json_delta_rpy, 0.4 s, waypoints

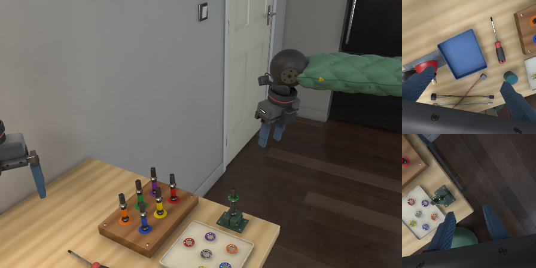R 820 -172 1051, 17 5 -98, 24 -97 -1, 46. L 751 447 1108, 0 0 -100, 0 -100 0, 110. Camera 151 299 1518, 81 -33 -49, -39 -92 -2

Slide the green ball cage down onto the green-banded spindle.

{"right": {"position": {"x": -0.4, "y": 100.5, "z": -67.4}, "rotation": {"roll": 0.9, "pitch": -4.9, "yaw": 6.4}}, "left": {"position": {"x": -0.1, "y": -0.1, "z": -0.1}, "rotation": {"roll": 0.1, "pitch": -0.1, "yaw": 0.0}}}
